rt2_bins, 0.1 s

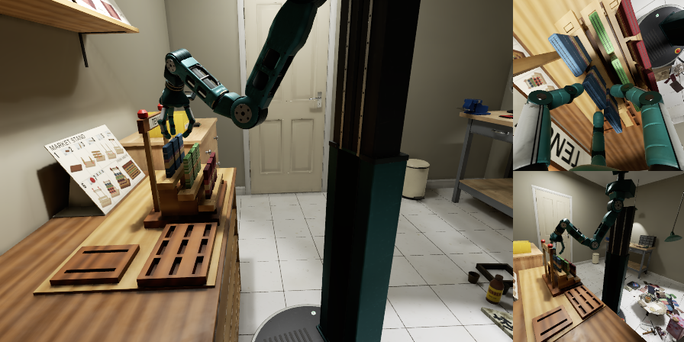R 418 -309 284, 7 -3 -100, -26 96 -5, 50, tips 0 -35 153, 26 15 152, -31 18 152. Base. Camera 418 712 472, -25 -91 -32, -96 28 -3

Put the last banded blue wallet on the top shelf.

0 116 127 129 126 125 122 169 128 128 128 128 128 128 128 128 128 128 128 128
